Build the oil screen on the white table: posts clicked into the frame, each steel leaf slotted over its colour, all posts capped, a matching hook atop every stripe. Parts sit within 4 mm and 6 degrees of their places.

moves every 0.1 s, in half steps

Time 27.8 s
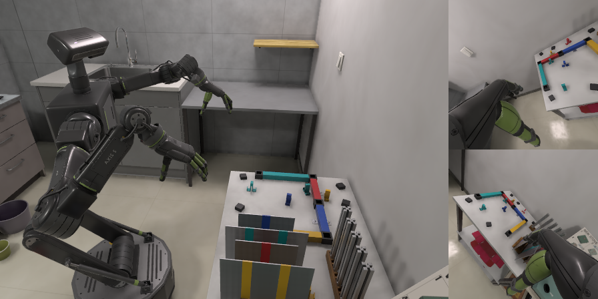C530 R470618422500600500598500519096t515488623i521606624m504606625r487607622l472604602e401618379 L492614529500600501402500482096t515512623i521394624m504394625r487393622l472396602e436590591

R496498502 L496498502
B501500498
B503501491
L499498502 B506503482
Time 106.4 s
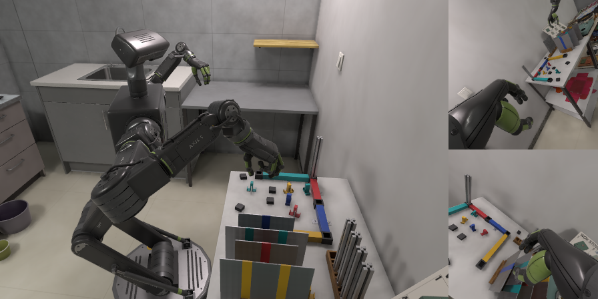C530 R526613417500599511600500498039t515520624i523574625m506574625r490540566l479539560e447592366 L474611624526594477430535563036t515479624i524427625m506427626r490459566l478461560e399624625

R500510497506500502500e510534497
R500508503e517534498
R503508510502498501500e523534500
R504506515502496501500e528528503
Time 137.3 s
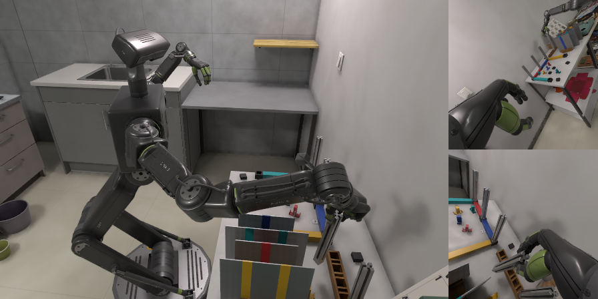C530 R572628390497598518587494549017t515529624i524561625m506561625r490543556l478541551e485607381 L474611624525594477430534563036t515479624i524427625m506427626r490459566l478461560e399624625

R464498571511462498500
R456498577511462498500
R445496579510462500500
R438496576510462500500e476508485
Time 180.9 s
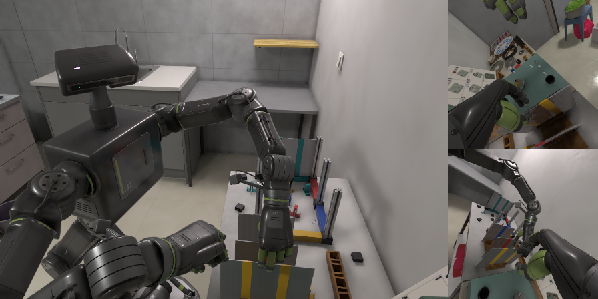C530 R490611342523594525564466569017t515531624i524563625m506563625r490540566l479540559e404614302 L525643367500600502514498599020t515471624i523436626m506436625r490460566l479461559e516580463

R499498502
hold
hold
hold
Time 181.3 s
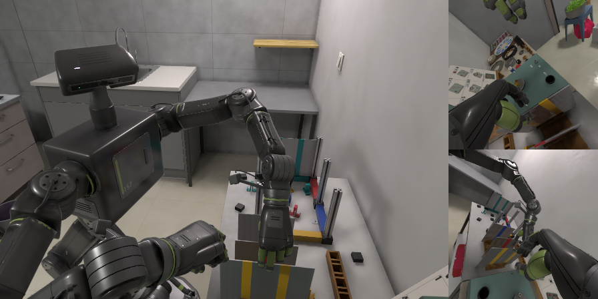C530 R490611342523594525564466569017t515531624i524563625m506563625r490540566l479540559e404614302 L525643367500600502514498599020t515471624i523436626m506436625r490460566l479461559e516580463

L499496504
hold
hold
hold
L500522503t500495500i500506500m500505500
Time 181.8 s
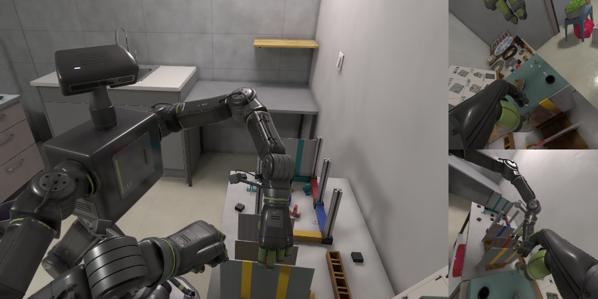C530 R490611342523594525564466569017t515531624i524563625m506563625r490540566l479540559e404614302 L525642367500600502514498599020t515471624i523436626m506436625r490460566l479461559e516580463

L504542505e503518492
L504544505t500495500i500506500m500505500e503520492
L500528503t500496500i500506500m500505500
L498516503t500496500i500506500m500505500
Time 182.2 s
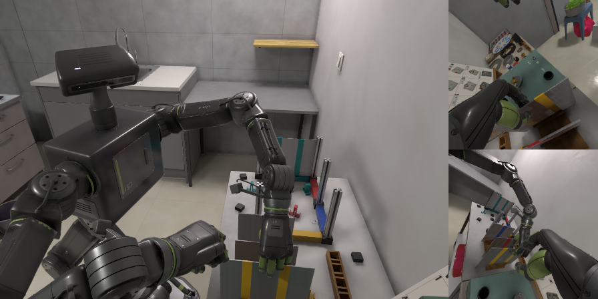C530 R491611342523594525564466569017t515531624i524563625m506563625r490540566l479540559e404614302 L525651367500600502514498599008t515465624i524443626m506441625r490460566l479461559e517584462

Lt500496500i500507500m500505500
Lt500496500m500505500
Lt500496500m500505500
Lt501494498i499505498m500502499r500500499
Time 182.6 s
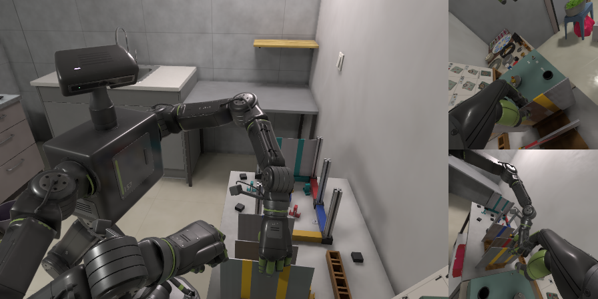C530 R490611342523594525564466569017t515531624i524563625m506563625r490540566l479540559e404614302 L525651367500600502514498599000t515463625i524448626m507447626r490460566l479461559e517584462

L500498503t501488495i498507497m499504497r500500497l500500497
Lt502482493i497509496m499506496l501500497
L500496503t502483493m499506496r500500497
L499486502i498510496m500507497r500500497l501499498
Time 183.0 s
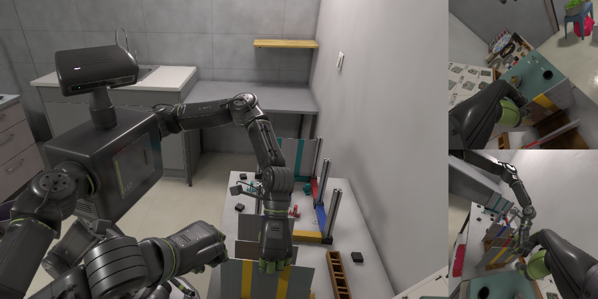C530 R490611342523594525564466569017t515531624i524563625m506563625r490540566l479540559e404614302 L525652367500600502514498599000t515461624i523448626m506448625r490460563l479461557e517584462

L498474503l501499498
L499454504497500498500t502484494r500500497l500500498
L499434504494500501500m499506497r500500497l500500498
L502412507489502504500e496474525
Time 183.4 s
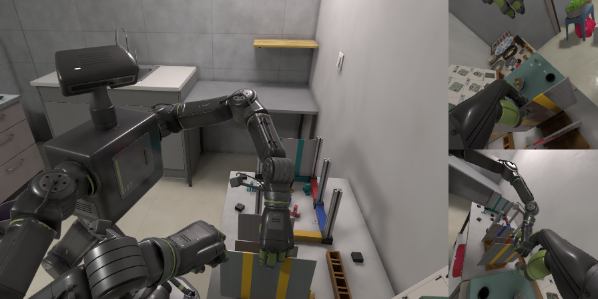C530 R490611342523594525564466569017t515531624i524563625m506563625r490540566l479540559e404614302 L526643367501600500513500599000t515461624i525449626m507448625r490460560l479460554e517581465

L508398513484502505500r500499497l500499498
L513394522479502504500
L518394529478502506500
L525396539480502507500m499507496r500499499l500499498e501492551
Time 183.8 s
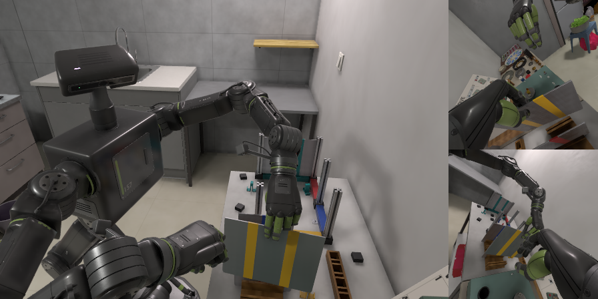C530 R490611342523594525564466569017t515531624i524563625m506563625r490540566l479540559e404614302 L528621371497599486515514598000t515461624i525450625m507447625r490459557l478459552e517577474

L531400549482502504500e499488547
L536410558485500504500e498492549
L541424569490500503500t503483494r499499499e498496546
L544438581496500502500e497498548
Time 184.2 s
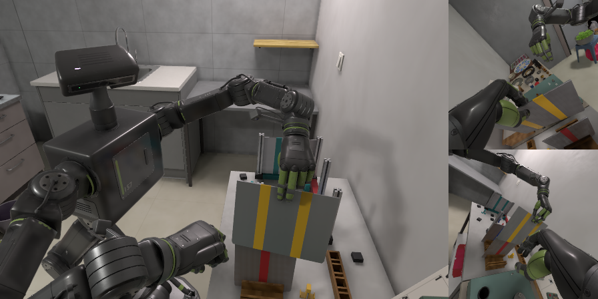C530 R490611342523594525564466569017t515531624i524563625m506563625r490540566l479540559e404614302 L536602382494597475515525596000t515461624i525450625m506447625r490458557l478458551e517575485

L542454590e497498548
L545470597503500500500e494498548
L544480601507500498500
L541484601512500497500
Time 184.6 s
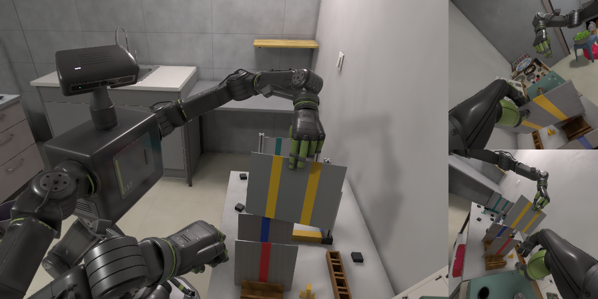C530 R490611342523594525564466569017t515531624i524563625m506563625r490540566l479540559e404614302 L546595402495597477515523596000t515461624i525449625m506447625r489458556l478458551e515575496

L541486601515498496500
L542486597516498495500e490486520
L538482589516498495500e492484511
L532484574515498496500e493486502
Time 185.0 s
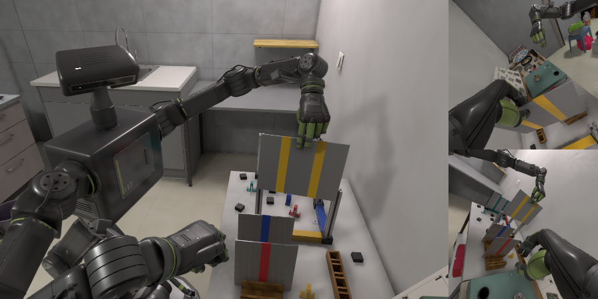C530 R491611342523594525564466569017t515531624i524563625m506563625r490540566l479540559e404614302 L555593422498599488514512598000t515461624i525449625m506447625r489458556l478458551e513573502

L525490559515500496500e495488496
L517496540512500497500
L509498522
L503500510
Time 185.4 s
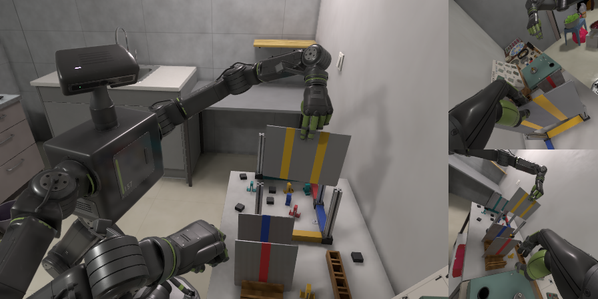C530 R491611342523594525564466569017t515531624i524563625m506563625r490540566l479540559e404614302 L560592432500600496513504599000t515461624i525449625m506447625r489458556l478458551e513572502

hold
hold
hold
hold
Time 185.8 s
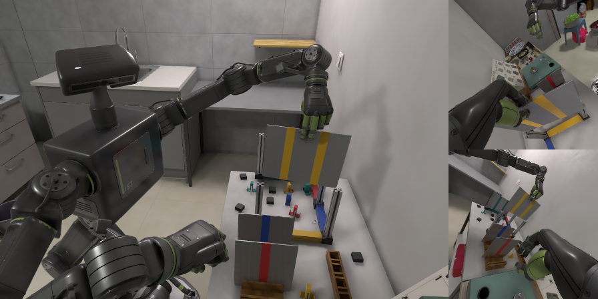C530 R490611342523594525564466569017t515531624i524563625m506563625r490540566l479540559e404614302 L560592432500600496513504599000t515461624i525449625m506447625r489458556l478458551e513572502

hold
L496498502
hold
hold
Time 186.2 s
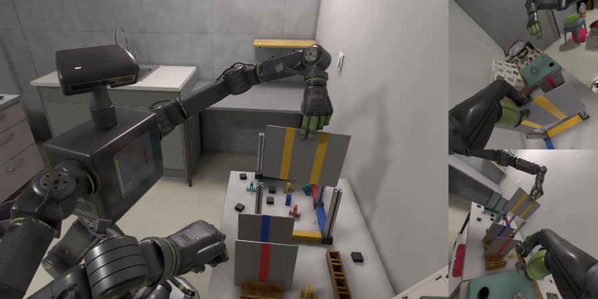C530 R491611342523594525564466569017t515531624i524563625m506563625r490540566l479540559e404614302 L560592432500600496514504599000t515461624i525449625m506447625r489458556l478458551e513572502

Lt504483494i496510496m499508496
hold
Ll501501502
hold
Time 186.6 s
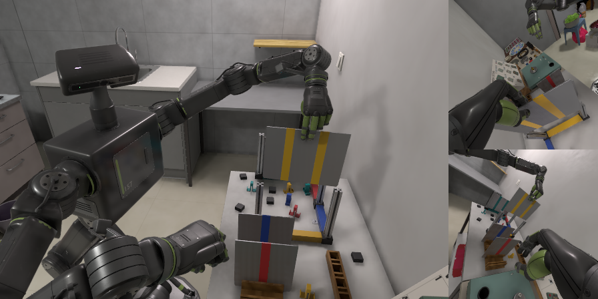C530 R491611342523594525564466569017t515531624i524563625m506563625r490540566l479540559e404614302 L560592432500600496513504599000t515461624i524449626m506447625r489458556l478459551e513572502

hold
Lr500499499l501501501
Ll501501501
hold
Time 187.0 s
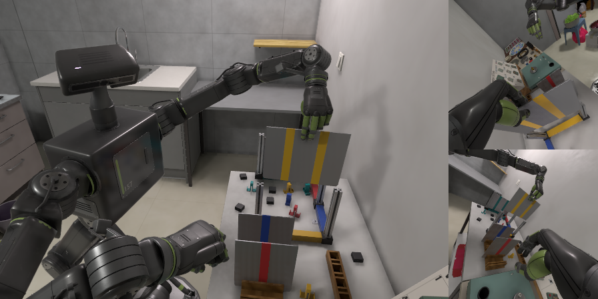C530 R491611342523594525564466569017t515531624i524563625m506563625r490540566l479540559e404614302 L560592432500600496513504599000t515461624i524449626m506447625r490457556l479460552e513572502

hold
hold
hold
hold
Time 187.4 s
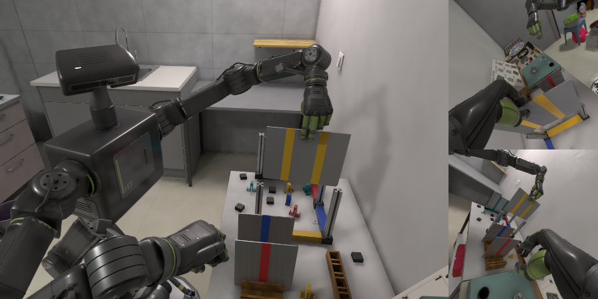C530 R491611342523594525564466569017t515531624i524563625m506563625r490540566l479540559e404614302 L560592432500600496513504599000t515461624i524449626m506447625r490457556l479460553e513572502

L497502498500496500500
L496508495500492500500
L496510495500490500500
L496508495500490500500
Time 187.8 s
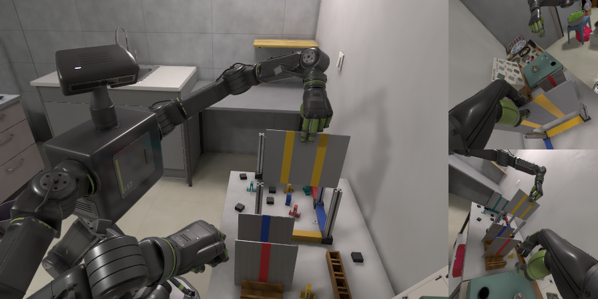C530 R491611342523594525564466569017t515531624i524563625m506563625r490540566l479540559e404614302 L559594431500600496509504600000t515461624i524449626m506447625r490457556l479460553e512572504

L497506498
L497504500
L497506500
L499508502
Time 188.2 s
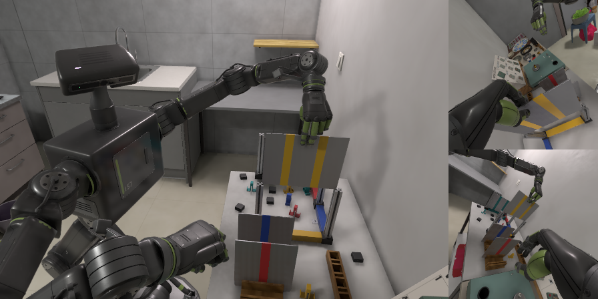C530 R490611342523594525564466569017t515531624i524563625m506563625r490540566l479540559e404614302 L559596430500600496506504600000t515461624i524449626m506447625r490457556l479460553e512573505

L498510503
L498512503
hold
hold
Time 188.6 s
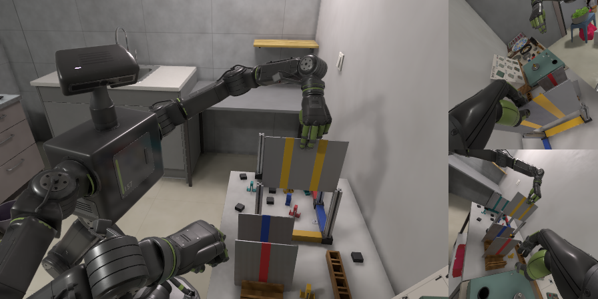C530 R491611342523594525564466569017t515531624i524563625m506563625r490540566l479540559e404614302 L559598430500600496506504600000t515461624i524449626m506447625r490457556l479460553e513574506

hold
hold
L498510509496500499500
L499526514493500500500
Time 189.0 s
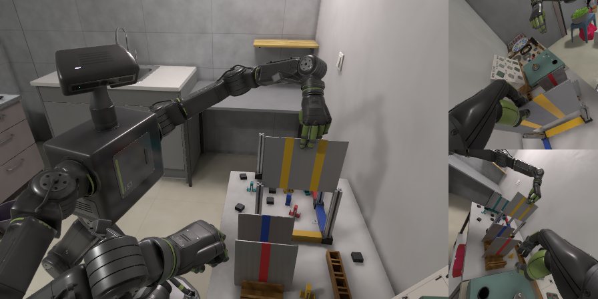C530 R490611342523594525564466569017t515531624i524563625m506563625r490540566l479540559e404614302 L559599431500600495506505600000t515461624i524449626m506447625r490457556l479460553e513575507

L500548513e499524524
L498562506e501524518
L498576503e505532516
L497584500e505536516
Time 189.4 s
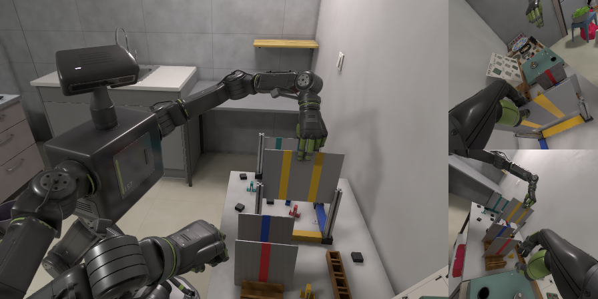C530 R490611342523594525564466569017t515531624i524563625m506563625r490540566l479540559e404614302 L559612432500600493506507600000t515461624i524449626m506447625r490457556l479460553e513581512

L499586502e504536515
L499586502e504536511
L499584502e504534508
L497582500e502532507
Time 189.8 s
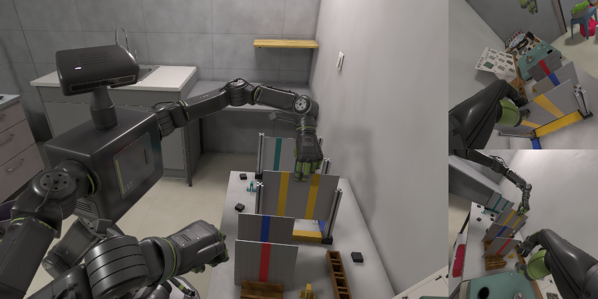C530 R491611342523594525564466569017t515531624i524563625m506563625r490540566l479540559e404614302 L560632432500600493507507600000t515461624i524449626m506447625r490457556l479460553e513589515

L499570502
L499556502
L499538502
L499522502
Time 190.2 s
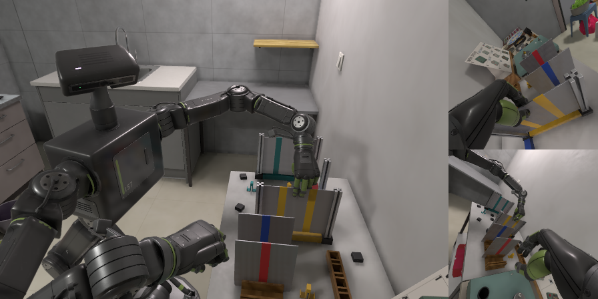C530 R491611342523594525564466569017t515531624i524563625m506563625r490540566l479540559e404614302 L560645432500600493506507600000t515461624i524449626m506447625r490457556l479460553e514594515

L496508502
hold
hold
hold
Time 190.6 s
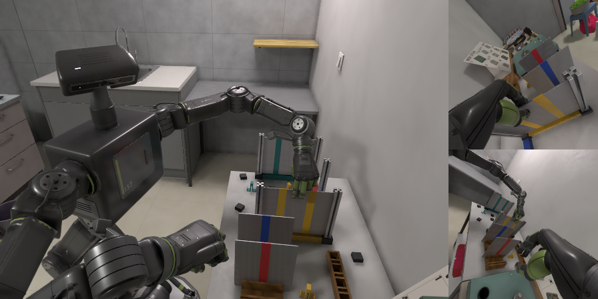C530 R490611342523594525564466569017t515531624i524563625m506563625r490540566l479540559e404614302 L559646432500600493506507600000t515461624i524449626m506447625r490457556l479460553e514595516

Lt503487496i498508497m500506497l500501501
L500498500t501496499i499503499m500502499
Lt500501500i500499500m500499500l500499500
L499494502t500503500i500497500m500497500l500499500
L499476502t500505500i500495500m500495500
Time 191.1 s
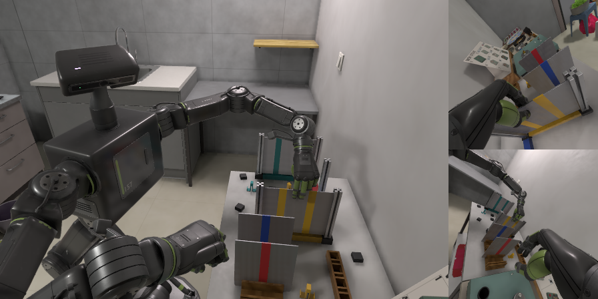C530 R491611342523594525564466569017t515531624i524563625m506563625r490540566l479540559e404614302 L560645432500600493507507600002t515464625i524447626m506445625r490457556l478460553e514595515

L497456500t500511500i499488499m500489500r500500503l501501502
L494446498t500508500i500488500m500491500r500502506l501501504e497474498
L489448492500500497500t500504500i500492500r500503507l501500503
L476462469500502493500r500501504l500500502
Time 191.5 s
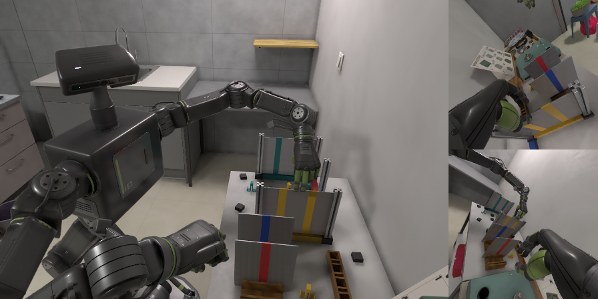C530 R490611342523594525564466569017t515531624i524563625m506563625r490540566l479540559e404614302 L558635430502600493507507600021t515472625i524435626m506436625r490459562l478461556e514590515

L463480447502502491500r500500502l500500502
L448494426501502488500r500500502e507476470
L438504413500504487500l501500502e508472463
L433510409501504486500r500500502l501500502
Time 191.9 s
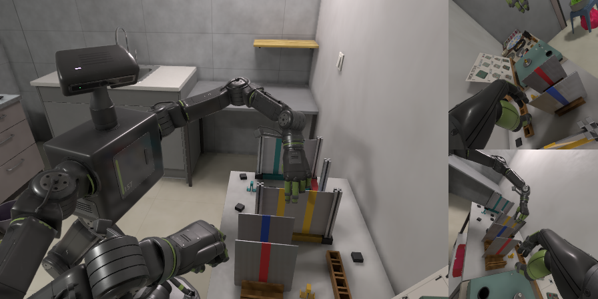C530 R491611342523594525564466569017t515531624i524563625m506563625r490540566l479540559e404614302 L547635414510599493510506599020t515471625i524435626m506436625r490459564l478461558e515585510

L433512409501502486500r500500502
L436512409500502487500
L436512409500504487500r500501501e505462424
L440514414500504487500
